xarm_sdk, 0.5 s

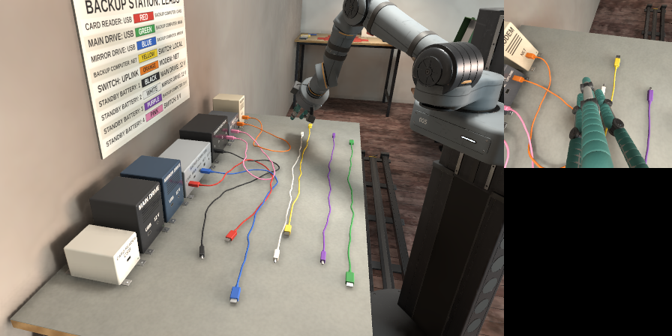R 205 -564 99, -11 -74 -67, -91 -19 37, 26. Base. Camera 900 618 552, -35 -82 -45, -92 39 1
arm.set_servo_cartesian([205.0, -563.9, 98.9, 151.2, -40.4, -58.4])
arm.set_gripper_position(175)
base.move(0.0, 0.0, 0.0)

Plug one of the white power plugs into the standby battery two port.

arm.set_servo_cartesian([174.7, -570.5, 72.8, 150.9, -40.1, -79.0])
base.move(0.0, -0.1, 0.0)
